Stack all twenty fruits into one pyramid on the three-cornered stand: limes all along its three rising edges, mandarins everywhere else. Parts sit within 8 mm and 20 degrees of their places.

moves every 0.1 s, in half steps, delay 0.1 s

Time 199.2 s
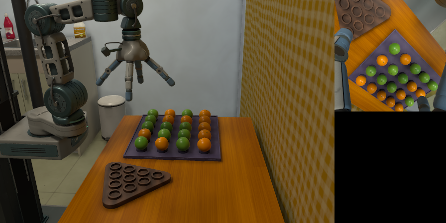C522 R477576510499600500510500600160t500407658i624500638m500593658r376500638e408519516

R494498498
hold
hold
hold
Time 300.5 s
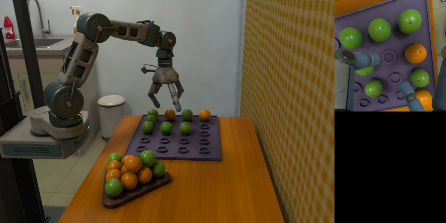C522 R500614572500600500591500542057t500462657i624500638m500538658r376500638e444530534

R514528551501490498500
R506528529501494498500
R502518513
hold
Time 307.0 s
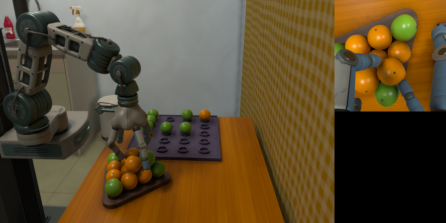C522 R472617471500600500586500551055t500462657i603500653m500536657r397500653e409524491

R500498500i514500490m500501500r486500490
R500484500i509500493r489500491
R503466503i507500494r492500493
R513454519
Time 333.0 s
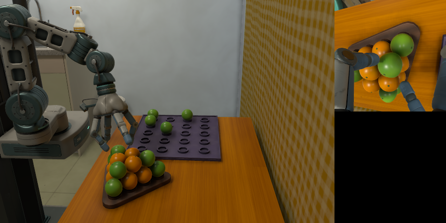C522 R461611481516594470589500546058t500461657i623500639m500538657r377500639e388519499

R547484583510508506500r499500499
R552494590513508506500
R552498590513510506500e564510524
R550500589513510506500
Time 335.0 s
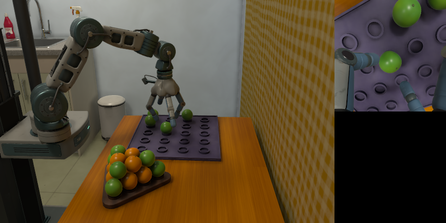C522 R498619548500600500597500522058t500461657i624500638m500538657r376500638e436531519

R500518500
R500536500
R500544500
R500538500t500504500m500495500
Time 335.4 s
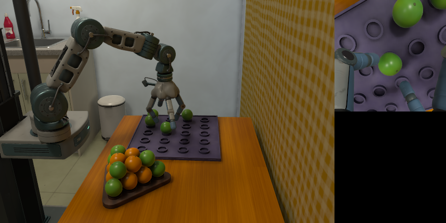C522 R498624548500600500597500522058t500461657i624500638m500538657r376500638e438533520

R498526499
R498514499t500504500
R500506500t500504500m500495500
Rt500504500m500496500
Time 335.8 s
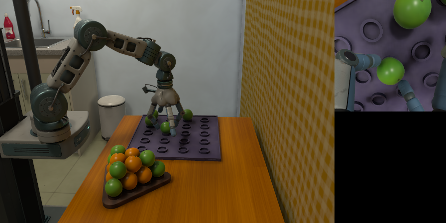C522 R498629547500600500597500522049t500466657i624500638m500534657r376500638e439534520

Rt500504500m500496500
Rt500501499m500498499
Rt500504498i498500502m500493497r504500503
R500498500t500505498i493500506m500491497r507500506
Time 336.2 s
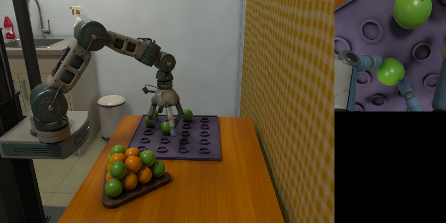C522 R498629547500600500597500522045t500467657i624500638m500532657r377500638e439534520

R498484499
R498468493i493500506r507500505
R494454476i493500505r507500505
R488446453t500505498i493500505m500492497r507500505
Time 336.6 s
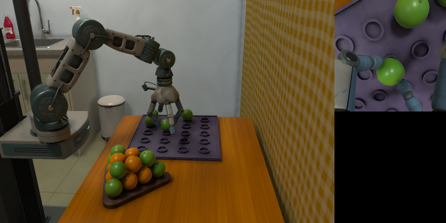C522 R497624545500600500597500522043t500468657i616500645m500530657r385500645e436531518

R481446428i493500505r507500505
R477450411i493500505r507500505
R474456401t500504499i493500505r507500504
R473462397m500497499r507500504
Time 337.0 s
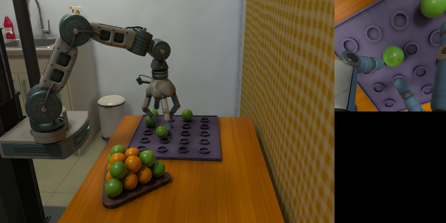C522 R493613528501600500597499522031t500473655i608500651m500523654r393500651e426526509

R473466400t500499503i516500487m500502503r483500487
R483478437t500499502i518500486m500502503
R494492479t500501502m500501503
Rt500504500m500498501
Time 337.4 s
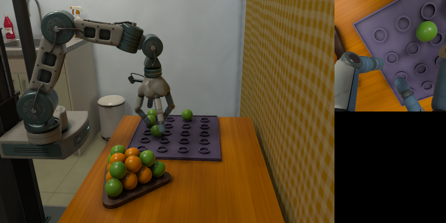C522 R489608514500600500597500522033t500472657i622500640m500525657r378500640e420524504

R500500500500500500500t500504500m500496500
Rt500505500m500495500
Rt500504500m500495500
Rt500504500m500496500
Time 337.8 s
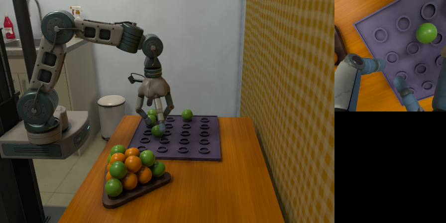C522 R489608514500600500597500522023t500478657i624500638m500520657r376500638e420524504

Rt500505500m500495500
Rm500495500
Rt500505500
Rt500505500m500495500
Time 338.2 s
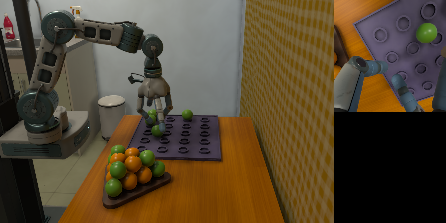C522 R489608514500600500597500522013t500483657i624500638m500515657r376500638e420524504

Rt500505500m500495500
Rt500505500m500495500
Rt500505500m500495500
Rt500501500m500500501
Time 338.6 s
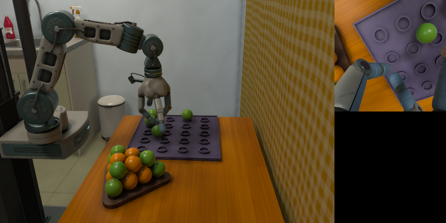C522 R489608514500600500597500522001t500489657i624500638m500510657r376500638e420524504

R499502510500504500500t500485500m500517500
R500504521500508500500t500475500m500529500
R502508541499514502500t500477500
R501512557499520502500t500484500
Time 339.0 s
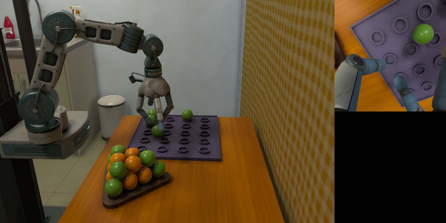C522 R489609518500600500599500517043t500469658i624500638m500531658r376500638e421524505

R500518574500526500500
R499522584501530498500m500503500
R500528579500530500500
R502532568500524500500
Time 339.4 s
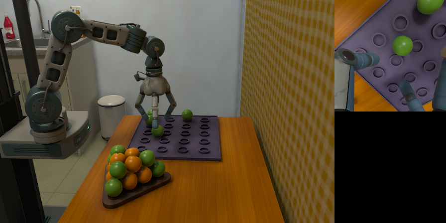C522 R489614535500600500600500496057t500461658i624500638m500538658r376500638e425525511

R500534545500516500500
R499532526501508498500
R499522510503504500500
hold
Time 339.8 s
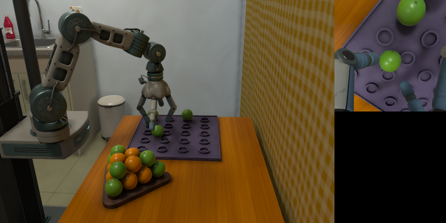C522 R489620542500600500599500488058t500461658i624500638m500538658r376500638e428527515

R501500498500500500500
hold
hold
R498518499
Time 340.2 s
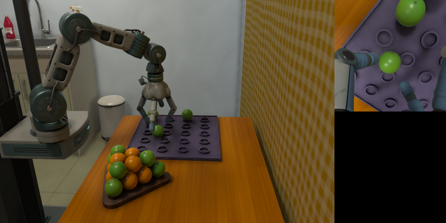C522 R489620541500600500599500487058t500461658i624500638m500538658r376500638e429527515

R500536497
R500544497
R500538500t500505500m500494500
R500526500
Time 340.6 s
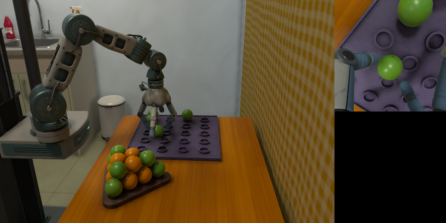C522 R489628541500600500599500487056t500462658i624500638m500538658r376500638e431528516

R500514500t500506500
R498506499t500506500m500494500
Rt500506500m500494500
Rt500502499m500496499r500500501
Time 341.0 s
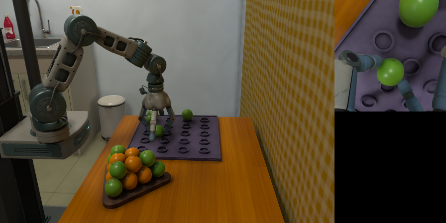C522 R489630541500600500599500488045t500468658i624500638m500533658r376500638e432529516

Rt500504498i498500502m500491497r502500502
Rt500505497i494500506m500489495r506500505
R500498500i493500506r507500506
R500486500t500507498i492500506m500489496r507500505
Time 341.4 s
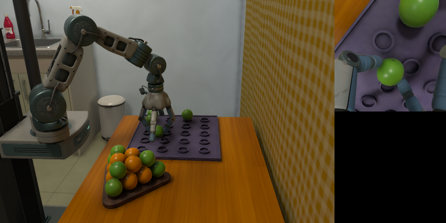C522 R489630541500600500599500488043t500468657i619500642m500531657r380500642e432529516

R500470497i493500506m500490497r507500505
R497456479i493500505r507500505
R494448458i493500505r507500505
R488446434i494500504r507500505
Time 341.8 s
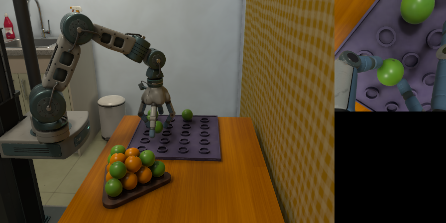C522 R489622537500600500599500488042t500469657i611500649m500531658r388500647e427526513

R486448419i494500504r507500504
R485454410i495500503r507500504
R485458408m500490496r508500504
R485462405
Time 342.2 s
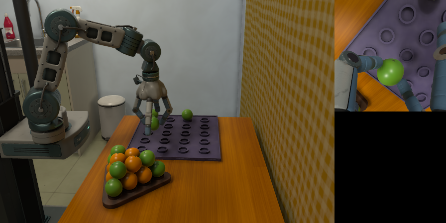C522 R485612518500600500599500488042t500469657i605500652m500531658r396500652e418523505

R483464403500502500500i498500501r505500503e467500468
R483464403i498500501r504500502e470500471
R482464405e473500474
R486464406i498500501r502500501
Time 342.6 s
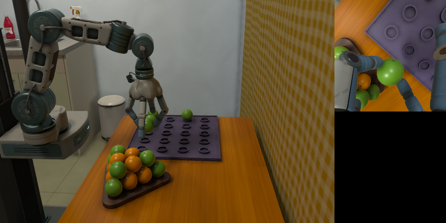C522 R482604498500600501599500487042t500469657i603500653m500530657r402500655e411523499

R485466405499502502500
R483468403i498500501
R485472405
R485480413
